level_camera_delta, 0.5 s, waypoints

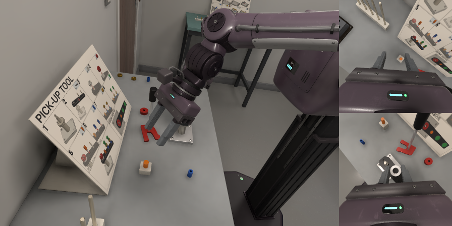R 123 446 656, -34 84 -43, -79 0 61, 31. L 20 374 389, -42 87 -26, -54 0 84, 52. Base. Camera 584, 9 62 78, 99 -14 0

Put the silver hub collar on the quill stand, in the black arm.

R523502477496491502470 L500500500500500500500 B500500500
